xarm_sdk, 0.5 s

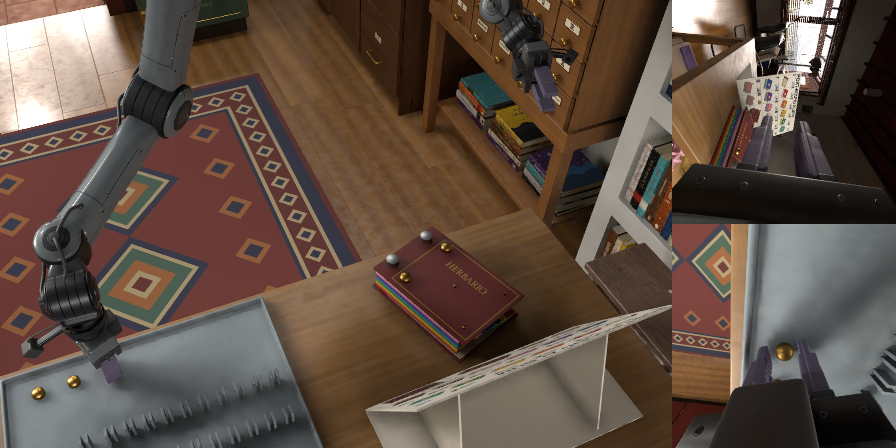R 73 -625 24, -1 0 -100, 99 -16 -1, 34. L 430 260 225, 68 -73 -8, -2 -13 99, 29. Base. Camera 801 -876 1081, -43 53 -73, 79 62 -2
right.set_servo_cartesian([72.6, -624.9, 24.4, -179.7, 0.0, 80.7])
right.set_gripper_position(306)
left.set_servo_cartesian([429.6, 260.2, 225.5, 94.8, -5.7, 42.6])
left.set_gripper_position(258)
base.move(0.0, 0.0, 0.0)

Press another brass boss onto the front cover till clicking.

right.set_servo_cartesian([72.4, -624.6, 21.9, -179.7, 0.1, 80.7])
right.set_gripper_position(0)
left.set_servo_cartesian([429.7, 260.3, 225.5, 94.6, -5.6, 42.6])
base.move(-0.1, 0.1, 0.0)
